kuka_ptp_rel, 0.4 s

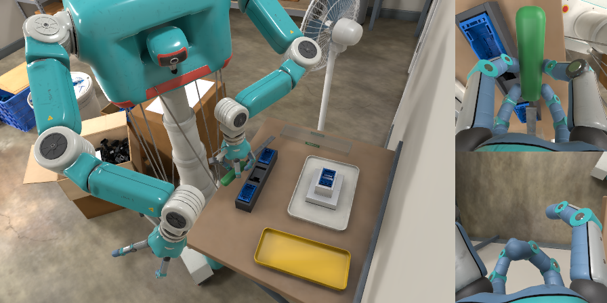R joints 60 27 -61 58 54 -105 -29, 515 -285 118, -18 -43 -89, 35 82 -46, 71, tips 0 -102 103, 31 0 124, 0 -17 79, -31 0 123. L joints 55 20 -73 95 -123 88 -38, 366 36 86, 2 0 -100, -51 -86 0, 32, tips 0 22 123, 24 0 123, 0 -23 123, -24 0 122. Torso joints 613. Base. Camera 914 -254 813, -62 30 -72, 52 85 -10

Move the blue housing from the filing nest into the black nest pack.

R: GRIP(71.6)
L: PTP_REL {A1 -4.85, A2 -5.95, A3 -1.40, A4 -7.76, A5 -5.62, A6 -3.08, A7 8.89}
L: GRIP(17.5)
